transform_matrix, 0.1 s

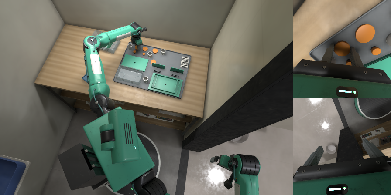R 433 -335 1092, 0 0 -100, -53 85 0, 110. L 535 704 816, 0 0 -100, -4 -100 0, 43. Base. Camera 111 -166 2014, 19 34 -92, 85 -52 -1
right matrix: -0.846 -0.533 -0.004 0.433 -0.533 0.846 0.000 -0.335 0.003 0.002 -1.000 1.092; gripper: 0.110
left matrix: 0.999 -0.039 0.003 0.535 -0.039 -0.999 0.000 0.704 0.003 0.000 -1.000 0.816; gripper: 0.043
base: 0.000 0.000 0.000

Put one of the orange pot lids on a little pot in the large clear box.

right matrix: -0.846 -0.533 -0.004 0.433 -0.533 0.846 0.000 -0.334 0.003 0.002 -1.000 1.092
left matrix: 0.999 -0.039 0.006 0.534 -0.039 -0.999 0.002 0.705 0.006 -0.002 -1.000 0.823; gripper: 0.033
